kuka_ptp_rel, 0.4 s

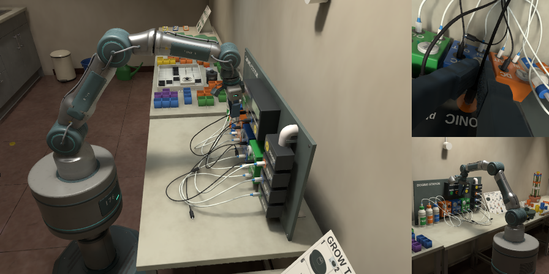R joints -21 30 72 6 70 -6, 628 260 263, 10 14 -98, -45 89 8, 4. Torso joints 85. Base. Camera 821 -759 849, -24 79 -56, 96 30 1

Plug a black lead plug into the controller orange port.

PTP_REL {A1 -0.05, A2 1.53, A3 -2.98, A4 -0.04, A5 1.50, A6 0.21}
GRIP(0.3)
